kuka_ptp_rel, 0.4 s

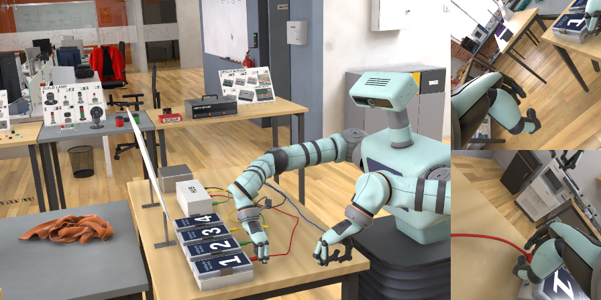R joints 99 25 -70 60 129 -71 -21, 586 86 30, 0 0 -100, 1 100 0, 7, tips 15 26 90, 15 54 92, 5 36 62. L joints 74 103 -47 123 103 -76 70, 500 334 132, 0 -1 -100, -100 0 0, 14, tips 14 -21 90, 14 -58 92, 5 -36 63. Torso joints 160. Base. Camera 979 1188 696, -26 -92 -28, -96 28 -5

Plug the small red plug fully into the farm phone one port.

R: PTP_REL {A1 -0.06, A2 -0.16, A3 -0.01, A4 -0.10, A5 -0.12, A6 0.08, A7 -0.02}
R: GRIP(0.9)
R: SET_thumb({thumb_x -0.6, thumb_y 3.9, thumb_z -0.3})
R: SET_index({index_x 1.1, index_y -6.0, index_z 0.2})
L: GRIP(14.0)
